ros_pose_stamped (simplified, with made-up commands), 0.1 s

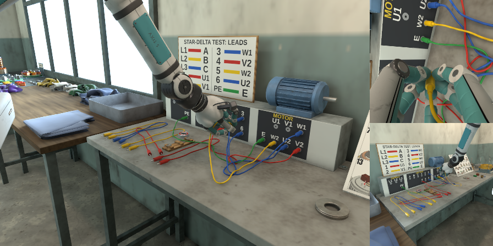R 783 42 116, 79 9 -61, -57 49 -66, 5, tips 0 -15 144, 12 -2 146, 6 7 141, -5 6 142, -10 -3 146. Camera 290 -667 403, 40 86 -31, 91 -42 -1
pose: {position: {x: 0.7834, y: 0.0421, z: 0.1160}, orientation: {x: -0.470, y: 0.764, z: -0.186, w: 0.401}}
gripper: {position: 0.0053}
thumb: {thumb_x: 0.0000, thumb_y: -0.0151, thumb_z: 0.1435}
index: {index_x: 0.0120, index_y: -0.0018, index_z: 0.1456}
middle: {middle_x: 0.0055, middle_y: 0.0070, middle_z: 0.1412}
ring: {ring_x: -0.0051, ring_y: 0.0061, ring_z: 0.1416}
little: {little_x: -0.0101, little_y: -0.0029, little_z: 0.1457}

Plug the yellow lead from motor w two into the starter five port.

pose: {position: {x: 0.8047, y: 0.0979, z: 0.0995}, orientation: {x: -0.570, y: 0.640, z: -0.244, w: 0.454}}
gripper: {position: 0.0070}
thumb: {thumb_x: 0.0000, thumb_y: 0.0038, thumb_z: 0.1316}
index: {index_x: -0.0210, index_y: 0.0069, index_z: 0.1186}
middle: {middle_x: -0.0081, middle_y: -0.0116, middle_z: 0.1230}
ring: {ring_x: 0.0093, ring_y: -0.0127, ring_z: 0.1217}
little: {little_x: 0.0228, little_y: 0.0072, little_z: 0.1176}
